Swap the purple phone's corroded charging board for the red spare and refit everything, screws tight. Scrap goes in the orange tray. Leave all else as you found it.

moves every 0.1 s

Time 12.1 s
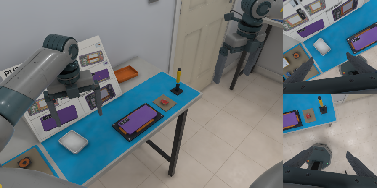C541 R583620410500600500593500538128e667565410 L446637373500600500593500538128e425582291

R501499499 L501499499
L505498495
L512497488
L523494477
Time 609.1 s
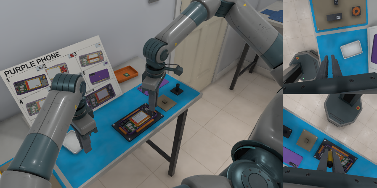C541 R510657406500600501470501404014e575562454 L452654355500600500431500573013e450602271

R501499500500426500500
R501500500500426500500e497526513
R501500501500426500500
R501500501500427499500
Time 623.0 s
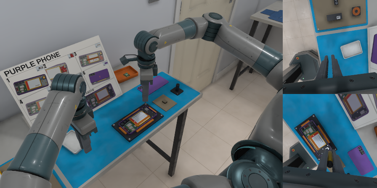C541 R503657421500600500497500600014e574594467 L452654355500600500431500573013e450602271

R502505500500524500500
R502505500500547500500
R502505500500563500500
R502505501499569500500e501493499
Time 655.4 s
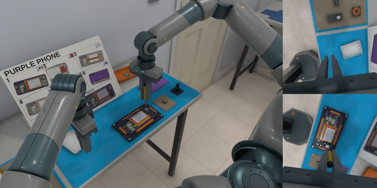C541 R503657421500600500419500558014e576565457 L452654354500600500431500573013e450602271

hold
hold
R501501500
R501497500500495500500
R501496500500474500500
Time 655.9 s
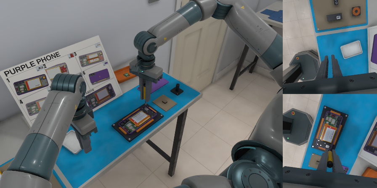C541 R503657421500600500417500555014e576565457 L452654355500600500431500573013e450602271

R502496500500451501500
R503497500500435501500
R502499500500429501500
R501499500500427500500
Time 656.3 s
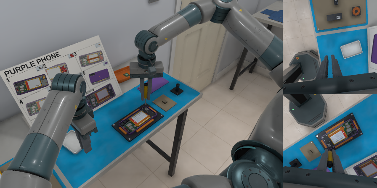C541 R503657421500600500402500483014e576571461 L452654355500600500431500573013e450602271

R501500500500427500500
R502500500500427500500e497519507
R502500500500429500500
R502499500500429500500
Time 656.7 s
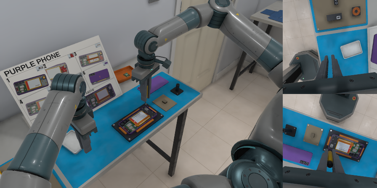C541 R503657421500600500450500413014e576578464 L452654355500600500431500573013e450601271

R501499500500430500500
R501499501500430501500
R501500501500430501500
R502499500500430500500e498514503
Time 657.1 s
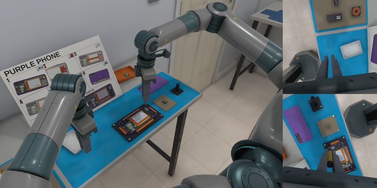C541 R503657421500600500533500405014e576584466 L452654355500600500431500573013e450601271

R502500500500430500500
R501499500500430500500
R501499500500430500500
R501499501500430500500
